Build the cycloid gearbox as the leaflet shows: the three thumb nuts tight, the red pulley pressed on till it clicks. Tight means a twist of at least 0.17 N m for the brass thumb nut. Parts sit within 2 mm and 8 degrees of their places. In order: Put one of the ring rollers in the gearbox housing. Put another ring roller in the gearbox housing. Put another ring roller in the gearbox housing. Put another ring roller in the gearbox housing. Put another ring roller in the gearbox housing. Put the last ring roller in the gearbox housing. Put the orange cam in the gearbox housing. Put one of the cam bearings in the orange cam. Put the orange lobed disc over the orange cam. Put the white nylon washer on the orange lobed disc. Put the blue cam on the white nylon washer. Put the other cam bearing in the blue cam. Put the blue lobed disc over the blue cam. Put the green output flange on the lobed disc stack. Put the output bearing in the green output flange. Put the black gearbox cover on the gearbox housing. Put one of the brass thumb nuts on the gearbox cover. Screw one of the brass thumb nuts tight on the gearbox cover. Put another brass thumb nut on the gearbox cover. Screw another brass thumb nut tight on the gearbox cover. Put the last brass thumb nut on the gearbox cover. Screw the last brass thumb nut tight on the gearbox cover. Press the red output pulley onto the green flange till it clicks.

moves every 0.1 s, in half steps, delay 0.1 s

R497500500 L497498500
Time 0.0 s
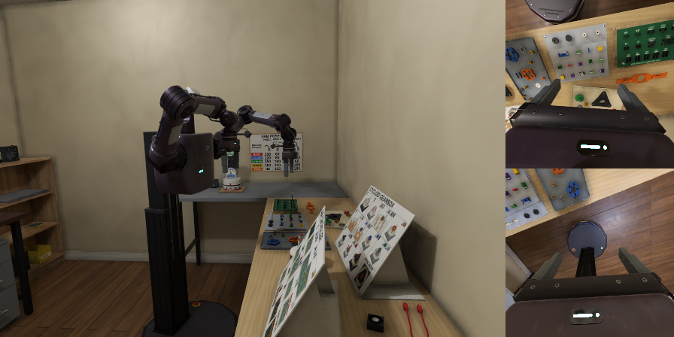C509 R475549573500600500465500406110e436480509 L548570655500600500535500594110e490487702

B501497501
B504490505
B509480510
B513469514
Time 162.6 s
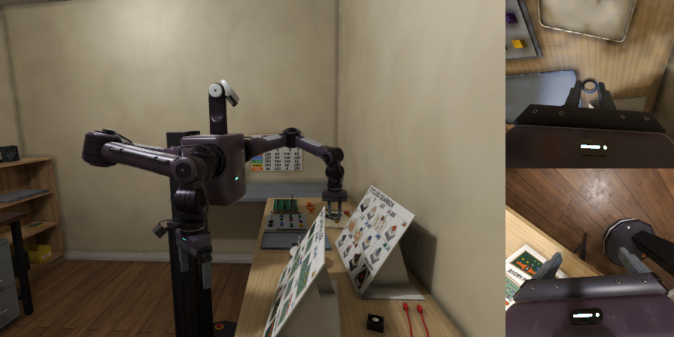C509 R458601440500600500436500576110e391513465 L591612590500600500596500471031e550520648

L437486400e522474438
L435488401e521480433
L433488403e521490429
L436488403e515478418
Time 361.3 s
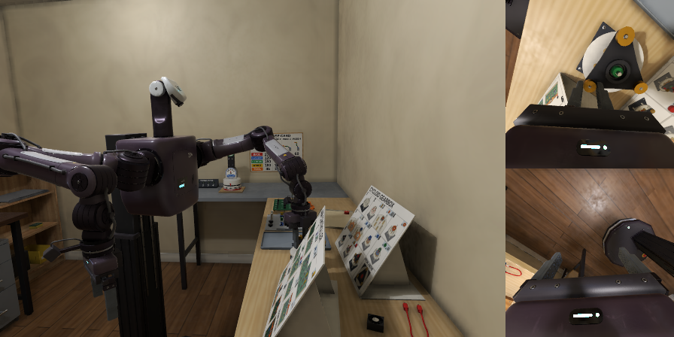C509 R411601412500600500435500576110e344513437 L540612511500600500597500526024e510515574

L501498504500602497515
L501498504499602498506
L500498503500580500500e497492495
L498498501500538500500
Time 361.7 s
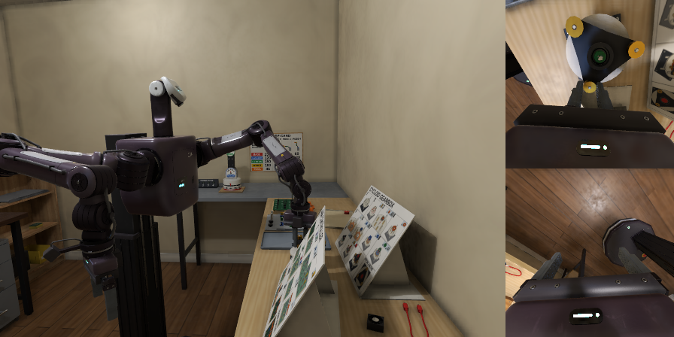C509 R411601412500600500435500576110e344513437 L540612511500600500587500451024e508509572

L498498501
hold
hold
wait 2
L500498503499458498500
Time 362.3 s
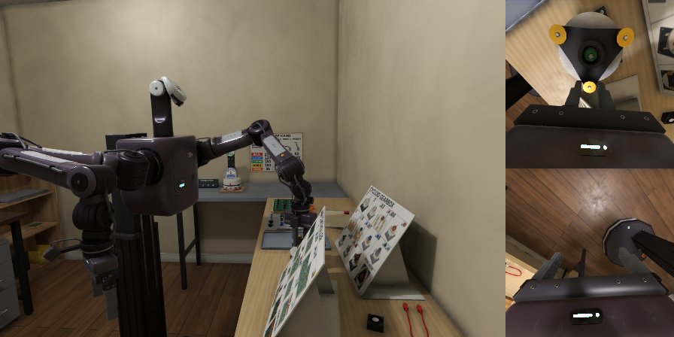C509 R411601412500600500435500576110e344513437 L540612511500600500578500437030e508509571

L500498503500414500500
L500500503500400500500
L498500501500398500500e506526505
L497500502500398500500
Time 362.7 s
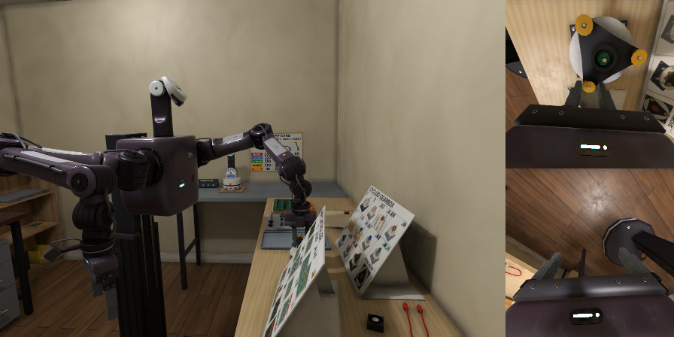C509 R411601412500600500435500576110e344513437 L540611511500600500599500483030e510514573

L498498504500400500500
L500498503500400500500e504518502
L498500504498406501469e500502497
L498500501498442501500
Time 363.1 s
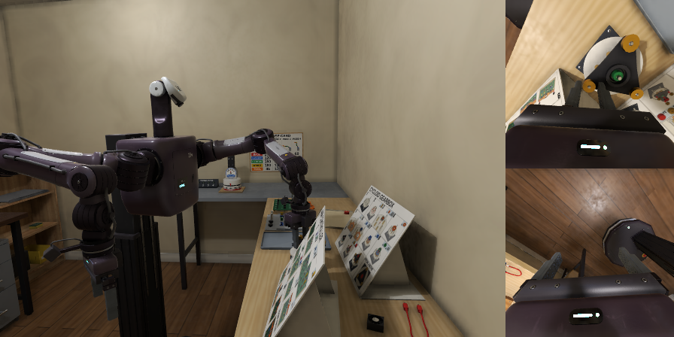C509 R411601412500600500435500576110e344513437 L540611511500600500582500557030e511518575

L498498501500480500500
hold
L500498503500508500500
L500498503499544498500
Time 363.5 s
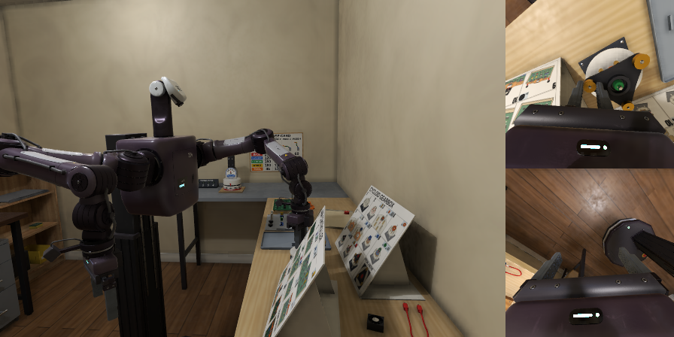C509 R411601412500600500435500576110e344513437 L540612511500600500565500576024e511518575

L500498503499582498500
L498498504500598500500e492472486
L498498504502602499500
L500498503502602499500
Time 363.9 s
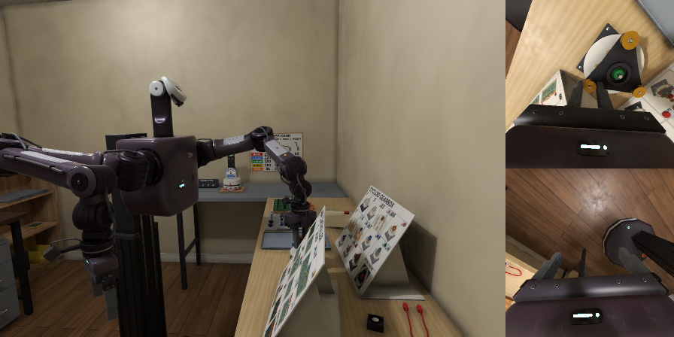C509 R411601412500600500435500576110e344513437 L540612511500600499594500535025e510515574

L500498503500602500515
L500498503499602498506
L500498503499596498500
L500498503500560500500e497496492
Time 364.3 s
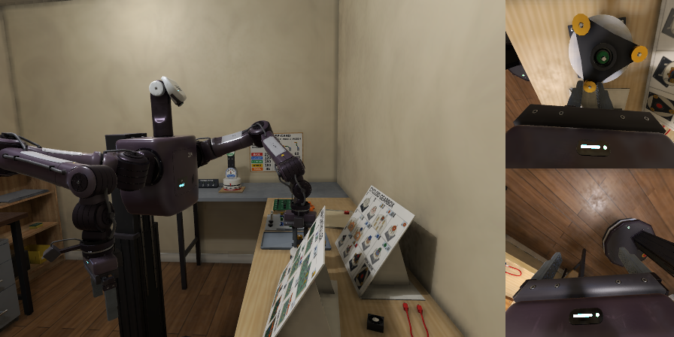C509 R411601412500600500435500576110e344513437 L540612511500600500591500459025e508510572

hold
hold
hold
hold
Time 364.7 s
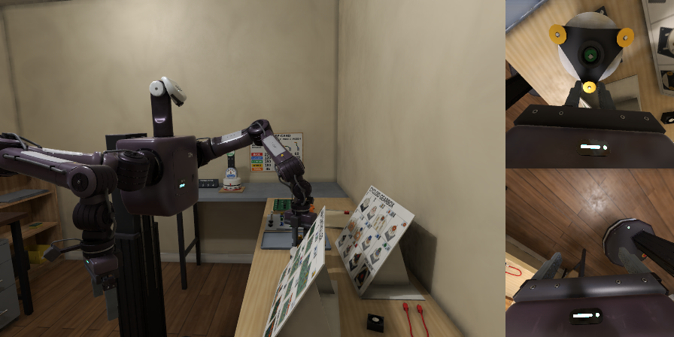C509 R411601412500600500435500576110e344513437 L540612511500600500578500437031e508509571

hold
L500498503500474500500
L500500503500446500500
L500500503500434500500
L498498504500438500469
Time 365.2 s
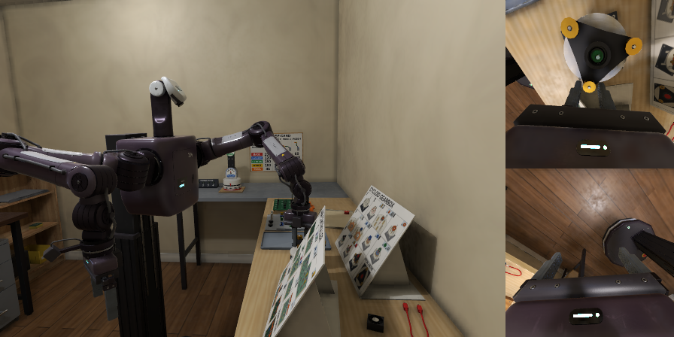C509 R411601412500600500435500576110e344513437 L540612511500600500591500460031e509511572

L497498502500464500500
L498500501500488500500
hold
hold
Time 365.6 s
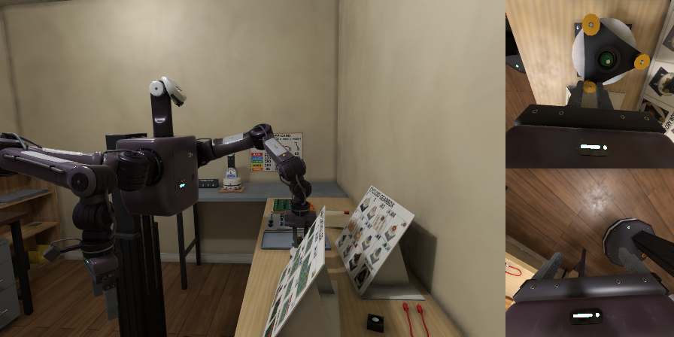C509 R411601412500600500435500576110e344513437 L540612511500600500598500482024e510513573

hold
L500498503499506498500
L500498503499530498500
L500498503500550500500e493482490
L500498503500538500500
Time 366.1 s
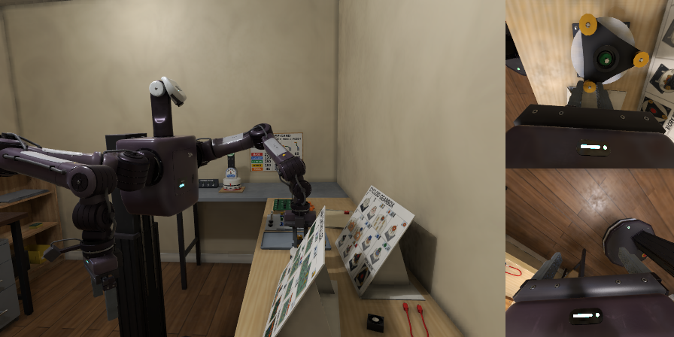C509 R411601412500600500435500576110e344513437 L540612511500600500596500473024e509513573

hold
hold
hold
hold
L500498503500502500515
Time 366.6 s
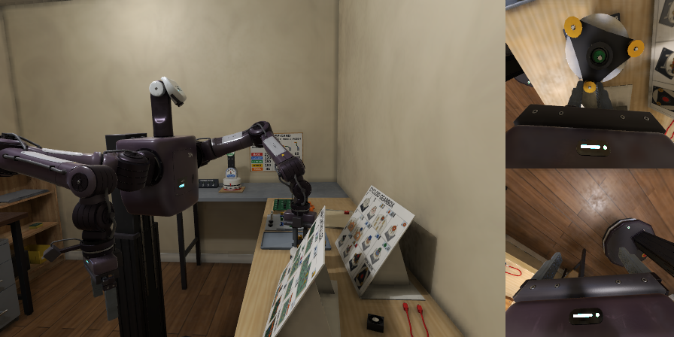C509 R411601412500600500435500576110e344513437 L540612511500600500591500458024e509511572

L500498503500502500507
hold
L500498503499500498500
hold
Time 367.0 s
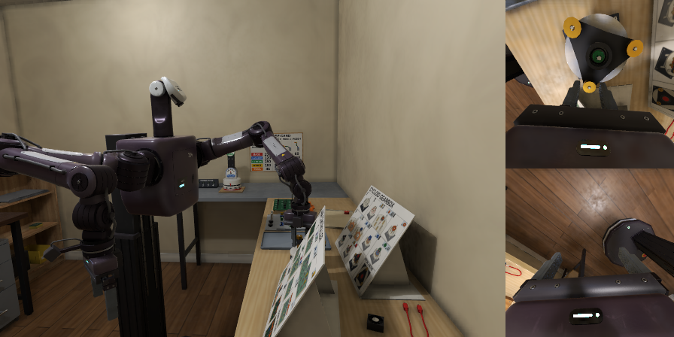C509 R411601412500600500435500576110e344513437 L540611511500600500590500457039e509511572

hold
hold
hold
L498500501500476500500
L498502501500432500500
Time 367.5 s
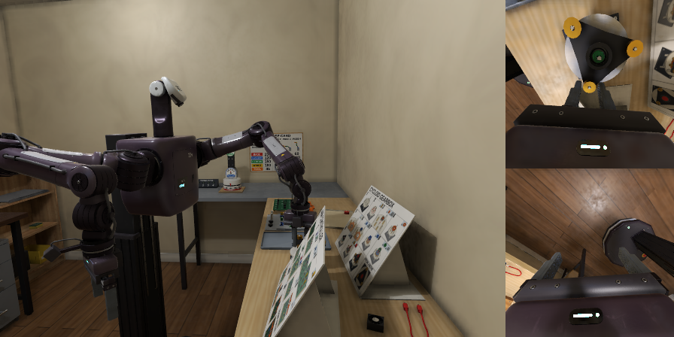C509 R411601412500600500435500576110e344513437 L540611511500600500590500457031e509511573

L500502503500400500500
L498502504498392501500e508528504
L498502501498392501500
L498502501500392500500
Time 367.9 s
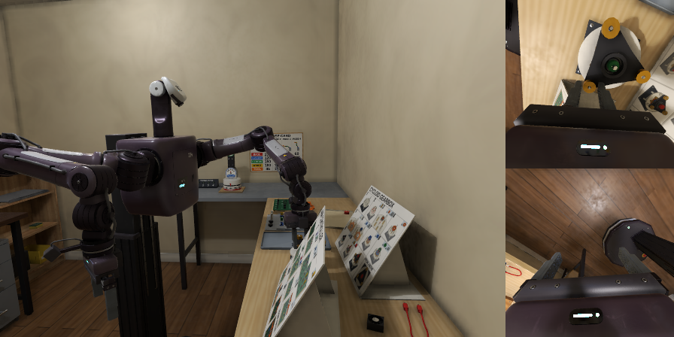C509 R411601412500600500435500576110e344513437 L540612511500600500598500521031e510516574

L498504504500416500469
L500500503500460500500
hold
hold
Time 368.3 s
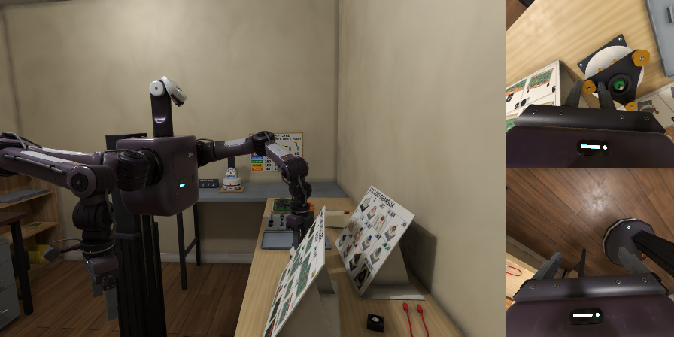C509 R411601412500600500435500576110e344513437 L540613511500600500569500572031e511521576

hold
hold
L500500503500522500500
L500500503500558500500e496482491
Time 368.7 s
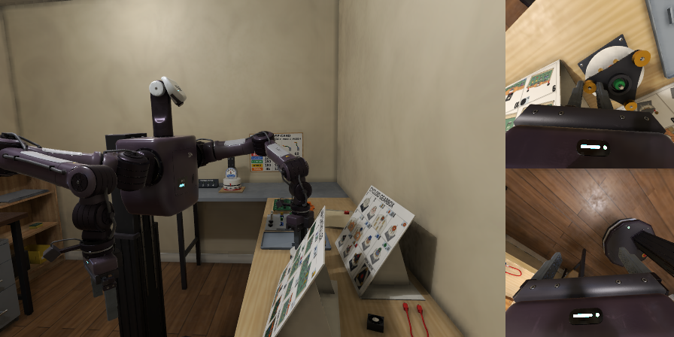C509 R411601412500600500435500576110e344513437 L540613511500600500571500571024e511521575

L498500504500584500500
L498498504499592498500
L500498503499594498500
L500498503500594500500e491474484
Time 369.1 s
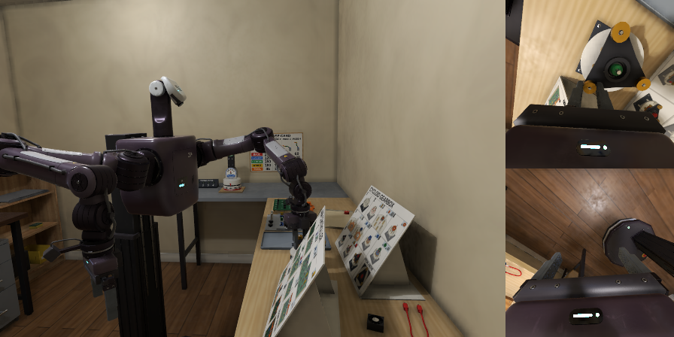C509 R411601412500600500435500576110e344513437 L540613511500600499599500517025e511517575

L500498503502594499500
L500498503500592497500
L500498503499572498500
L500498503500534500500
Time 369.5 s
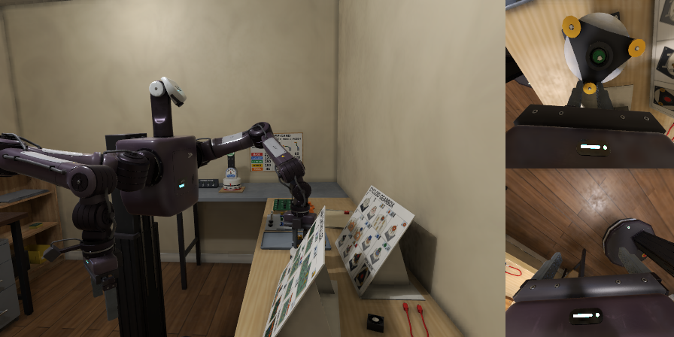C509 R411601412500600500435500576110e344513437 L540613511500600500587500450024e509512572

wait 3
L498498501500502500514
L498498501500502500507
hold
hold
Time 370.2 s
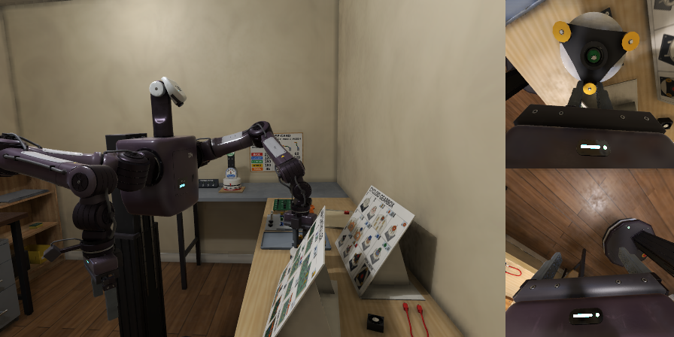C509 R411601412500600500435500576110e344513437 L540613511500600500582500443024e508511572

hold
hold
hold
hold
L500488503
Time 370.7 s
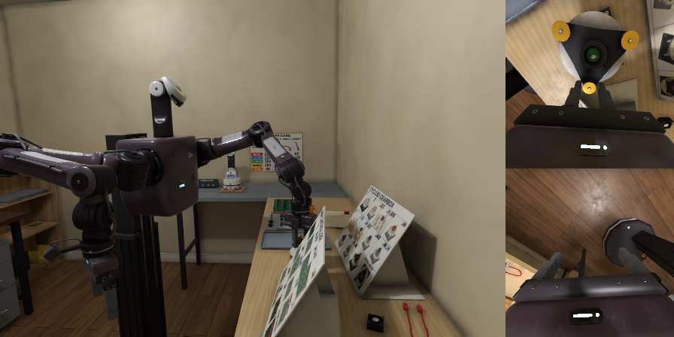C509 R411601412500600500435500576110e344513437 L540613511500600500582500443031e508511571

L500466503
L502448520497498500507
L513440552497496500500e494460546
L523456584500494500500e494466561
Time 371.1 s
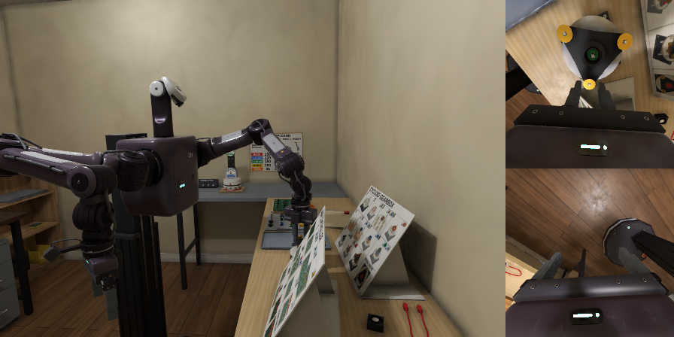C509 R411601411500600500435500576110e344513437 L540606512500600500582500443031e508507574

L531482606500492500500e499492574
L535502615501492502500e501514585
L535506618501492502500
L533506616500492500500
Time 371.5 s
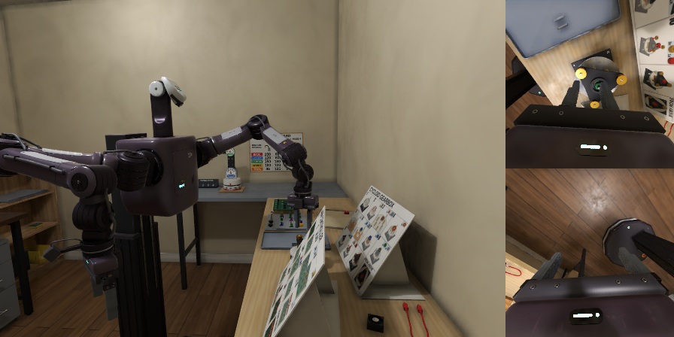C509 R411601412500600500435500576110e344513437 L547601533500600500585500448038e507504592

L533506616500492500500e490520576
L533506616500492500500
L535506618502492499500
L535504618502492499500
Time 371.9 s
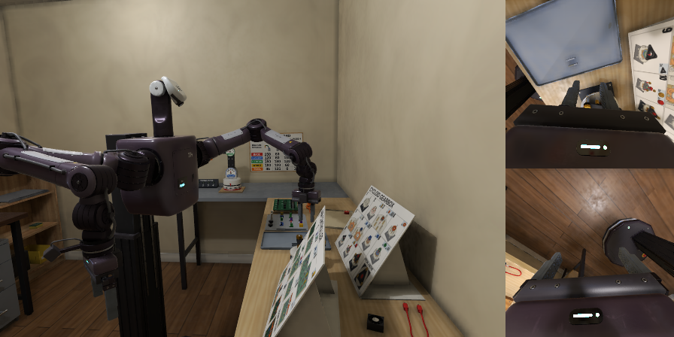C509 R411601412500600500435500576110e344513437 L554603559500600499588500453038e504508609

L535504615500492500500e483520549
L535506615500492500500e486522539
L533506616500492500500
L532504614500492500500
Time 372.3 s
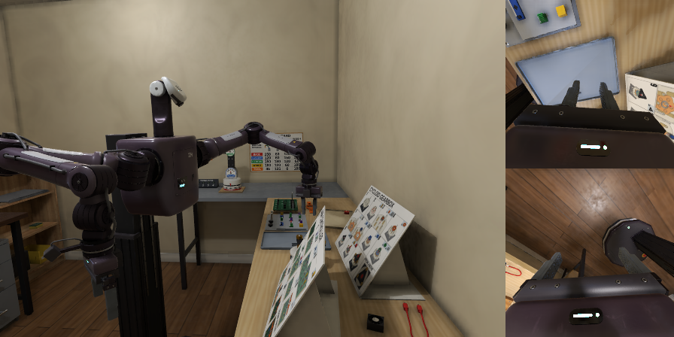C509 R411601412500600500435500576110e344513437 L562604585500600499591500459038e500511620

L533504616502492499500
L530506608502494499500e503526508
L527504594500494500500e508522497
L522504575502494499500
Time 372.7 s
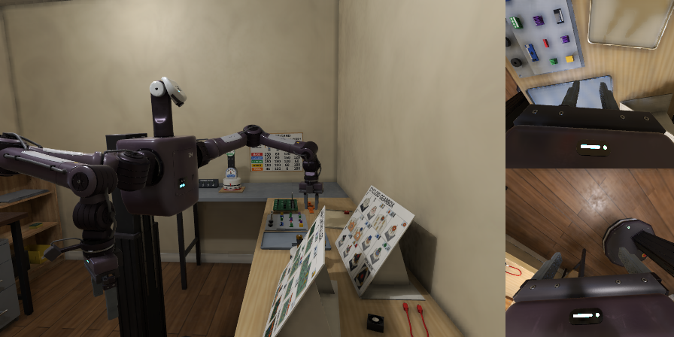C509 R411600412500600500435500576110e344513437 L569605610500600499593500464038e499515624

L516500550
L507498527
L501498512
hold
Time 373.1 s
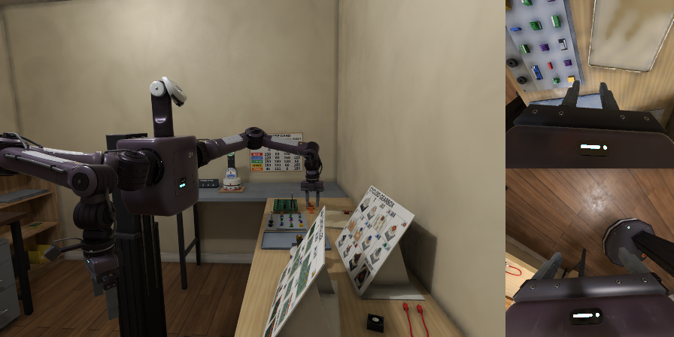C509 R411600412500600500435500576110e344513437 L573606622500600500594500466038e500517622

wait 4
L499498498
hold
hold
L497498500
hold
hold
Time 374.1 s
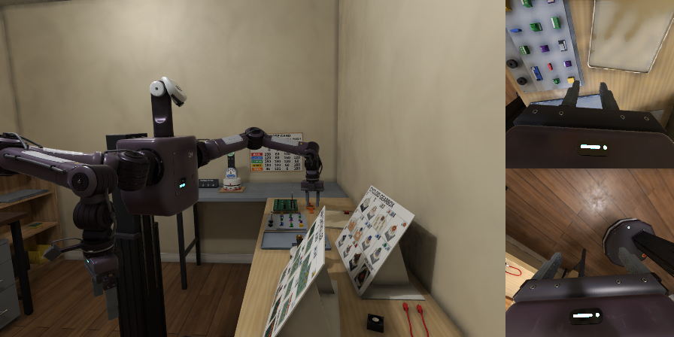C509 R411600412500600500435500576110e344513437 L573606622500600500594500466038e500517622

B503505500
B509514500
B516524499
B522533499
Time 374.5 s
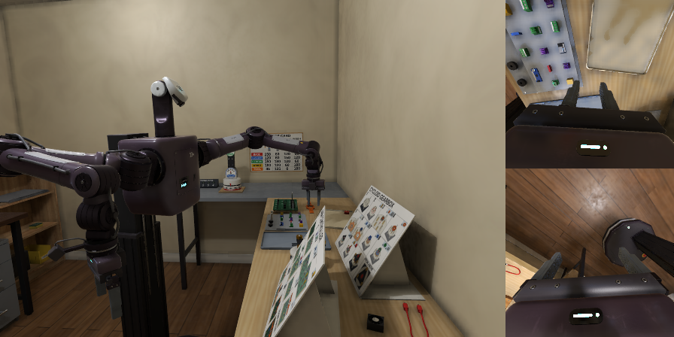C509 R413601414501600501435500576110e346513439 L576605624501600500594499466038e503517624

B527540499
B530546500
B533550499
B535553499
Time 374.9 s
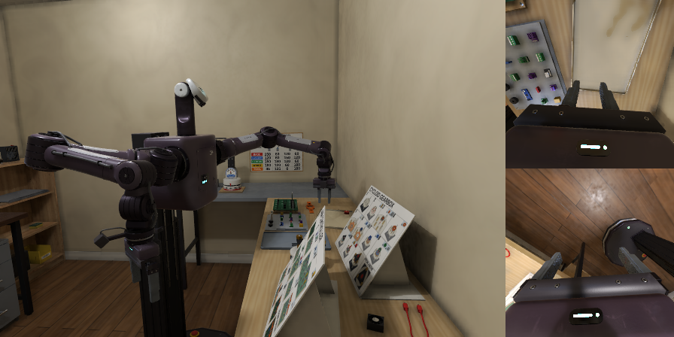C509 R431601429500600500435500576110e362513452 L594606639500600500594500466038e519518637

B535554499
B534553499
B533550499
B530545499
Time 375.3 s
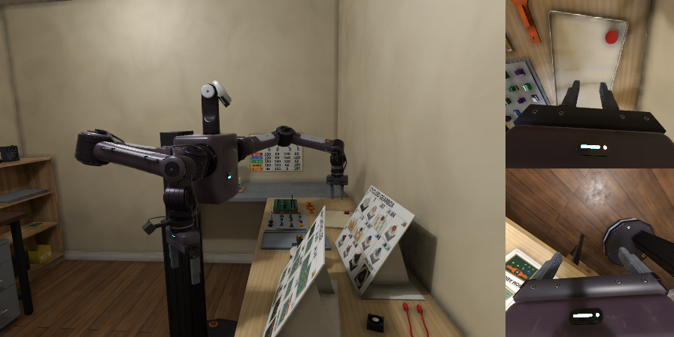C509 R452600448500600500436500576110e383513470 L616606657500600500594500465038e540517655

B526539499
B521532500
B515523500
B509513500
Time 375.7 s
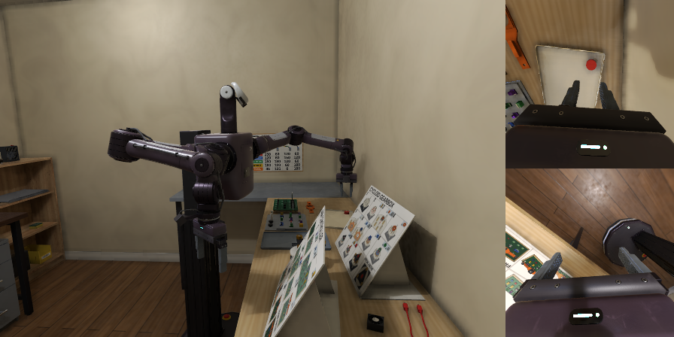C509 R467600460500600500436500577110e399513485 L631607669500600500594500465038e556517669

hold
hold
hold
hold
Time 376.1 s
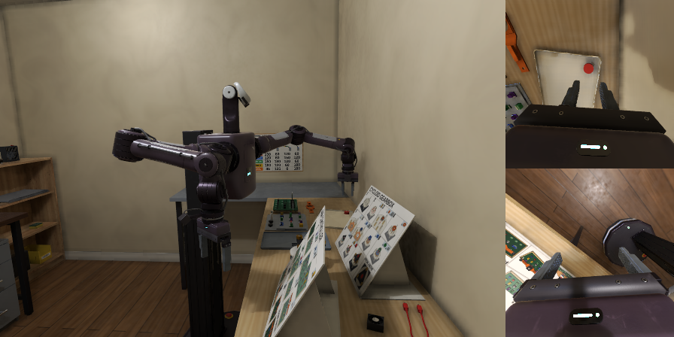C509 R468601461500600500436500577110e402513487 L632606670500600500594500465038e560517672

hold
hold
hold
hold
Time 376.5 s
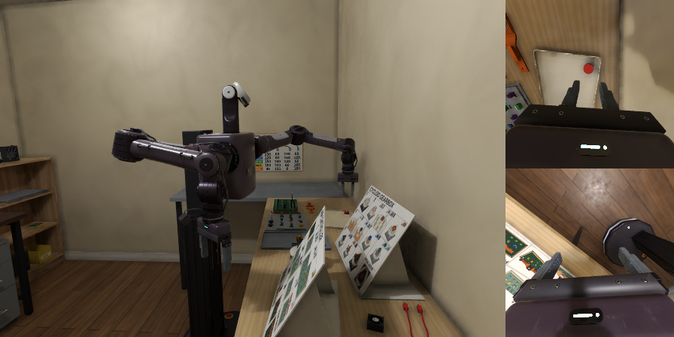C509 R469600461500600500436500577110e402513487 L633606670500600500594500465038e560517671

L496516501
L497538502e508530497
L496554505
L496562505
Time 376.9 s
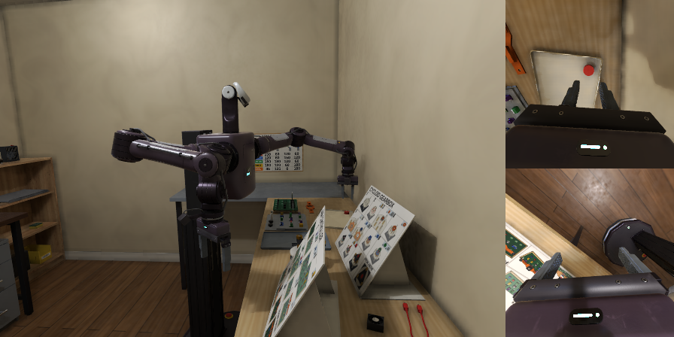C509 R469600461500600500436500577110e402513487 L632612670500600500594500465038e560520671

L496560505e507540495
L495554503
L495546503
L497538500
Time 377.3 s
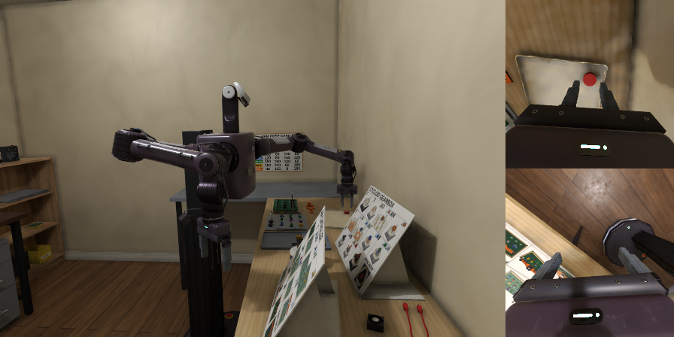C509 R469600461500600500436500577110e402513487 L632625672500600500594500465038e561528671

L499530498
L497524500500500500462e506524491
L498514501e501518492
L498506501e503510493
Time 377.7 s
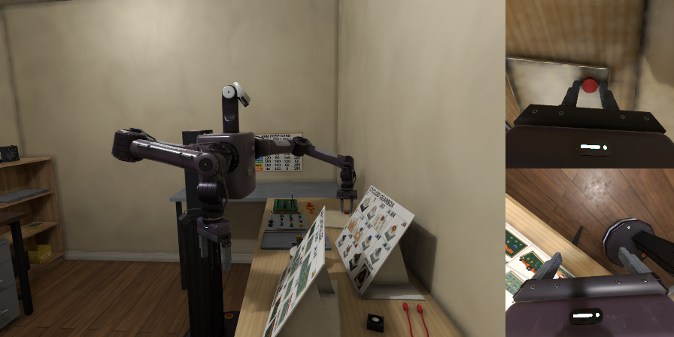C509 R469600461500600500436500577110e402513487 L632632671500600500594500465038e562533669

hold
hold
hold
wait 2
L497476500
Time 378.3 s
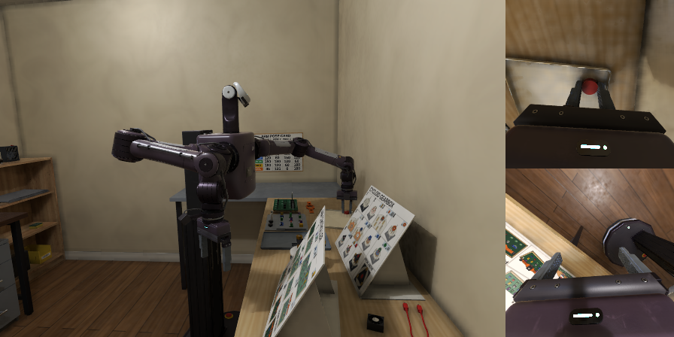C509 R469600461500600500436500577110e402513487 L632632671500600500594500465029e563534669

L496448498
L489422488
L479410473
L461432442
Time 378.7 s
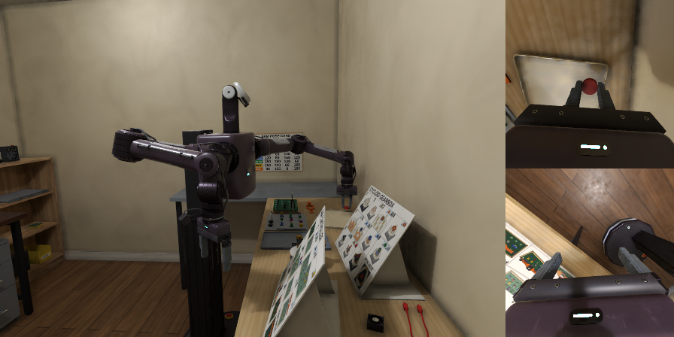C509 R469600461500600500436500577110e402513487 L631622670500600500594500465029e560529673

L443466413
L435486399
L436490396e493490507
L436490396e499482498
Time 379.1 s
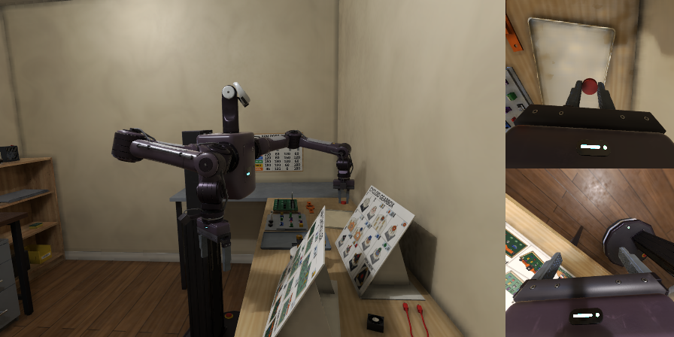C509 R469600461500600500436500577110e402513487 L621613653501600500594500465029e555524680

L436490396e506480488
L434492397e512486482
L435492399e518484470
L435490399e521478463
